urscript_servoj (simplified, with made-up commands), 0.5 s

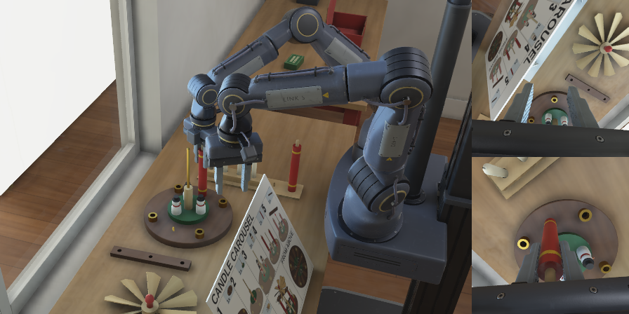R joints -24 60 9 68 -28 65 -17, 535 50 906, 0 0 -100, -87 48 0, 24. L joints 41 0 29 100 -20 77 -68, 363 360 1087, 0 0 -100, 87 50 0, 44. Torso joints 514. Base. Camera 98 1337 1873, 21 -79 -57, -96 -29 4
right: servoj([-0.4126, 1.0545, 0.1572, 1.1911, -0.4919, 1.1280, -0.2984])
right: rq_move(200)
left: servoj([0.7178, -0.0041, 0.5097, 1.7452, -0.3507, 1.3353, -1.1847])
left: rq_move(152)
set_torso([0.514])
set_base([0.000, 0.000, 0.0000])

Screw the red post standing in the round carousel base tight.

right: servoj([-0.5330, 1.0484, -0.0608, 1.1948, -0.2962, 1.0911, 0.6964])
right: rq_move(255)
left: servoj([0.7178, -0.0051, 0.5097, 1.7427, -0.3496, 1.3383, -1.1859])
set_torso([0.513])
set_base([0.000, 0.000, -0.0001])
